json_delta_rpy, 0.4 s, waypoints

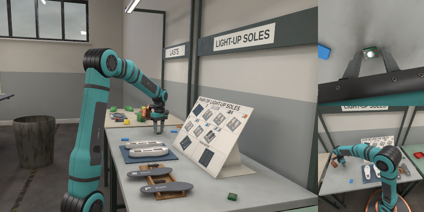R 650 237 19, 0 0 -100, -100 -9 0, 46. Camera -291 -914 398, 62 77 -15, 78 -63 2

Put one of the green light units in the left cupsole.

{"arm": {"position": {"x": 0.2, "y": 0.1, "z": -0.7}, "rotation": {"roll": -0.1, "pitch": 0.1, "yaw": -0.5}, "grip": 0.25}}
